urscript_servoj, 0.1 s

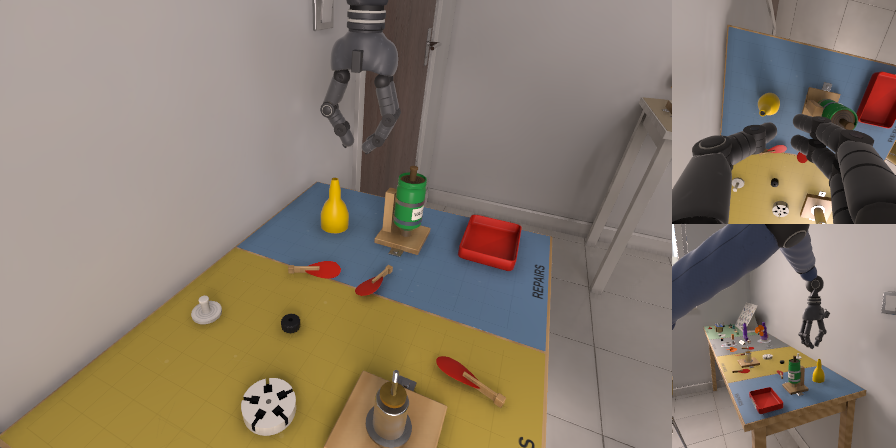R joints 130 35 -120 101 -78 29 -35, 771 -227 199, 2 0 -100, -99 -11 -2, 19, tips 0 -21 175, 15 21 177, -15 20 177. Torso joints 507. Base. Camera 536 401 436, 34 -77 -54, -91 -41 1
servoj([2.2657, 0.6078, -2.0998, 1.7684, -1.3581, 0.5043, -0.6120])
rq_move(224)
set_thumb([0.000, -0.021, 0.175])
set_index([0.015, 0.021, 0.177])
set_middle([-0.015, 0.020, 0.177])
set_torso([0.507])
set_base([0.000, 0.000, 0.0000])

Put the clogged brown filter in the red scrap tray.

servoj([2.2605, 0.6357, -2.0590, 1.8088, -1.3991, 0.5002, -0.1981])
rq_move(217)
set_thumb([0.000, -0.024, 0.177])
set_index([0.015, 0.023, 0.178])
set_middle([-0.015, 0.023, 0.178])
set_base([0.000, 0.000, -0.0004])
